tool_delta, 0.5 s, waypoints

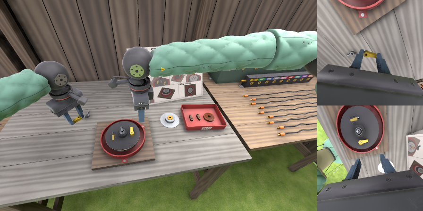R -45 407 368, 0 100 0, -19 0 98, 56. L -315 471 380, 0 100 1, -54 0 -84, 37. Base. Camera 560, 4 70 71, 100 -6 0

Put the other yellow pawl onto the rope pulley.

R386548556500500500516 L633467461499500428490 B500500500
